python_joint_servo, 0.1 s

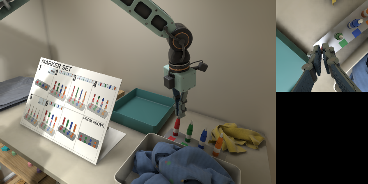R joints 15 50 -33 80 38 46 -26, 569 -372 148, 22 -11 -97, -56 -83 -3, 6. Torso joints 394. Base. Camera -10 -490 494, 80 41 -44, 48 -87 6
arm.servo_j([0.269, 0.874, -0.569, 1.399, 0.668, 0.796, -0.447])
arm.gripper.move(0.006)
torso.move(0.394)
base.move(0.000, 0.000, 0.000)

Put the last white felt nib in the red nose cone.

arm.servo_j([0.274, 0.882, -0.564, 1.399, 0.671, 0.786, -0.451])
